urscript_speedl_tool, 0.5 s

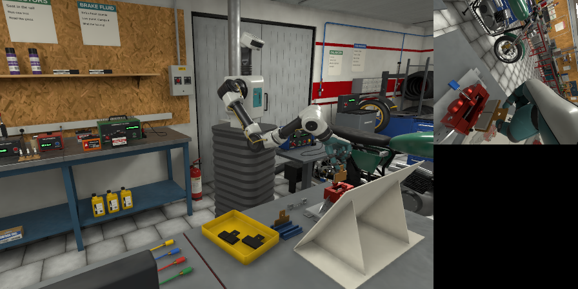R 486 340 914, 21 91 -36, 86 0 51, 11, tips 15 29 124, 15 65 125, 7 45 63, -10 42 56, -22 42 51. Base. Camera 533, -1 25 97, 100 3 0

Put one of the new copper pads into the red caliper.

speedl(in_tool([0.000, 0.025, 0.002, 0.00, 0.00, 0.00]), a=5)
rq_move(255)
set_thumb([0.000, 0.000, 0.000])
set_index([0.000, 0.000, 0.000])
set_middle([0.000, 0.000, 0.000])
set_ring([0.000, 0.000, 0.000])
set_little([0.000, 0.000, 0.000])
set_base([0.000, 0.000, 0.000])
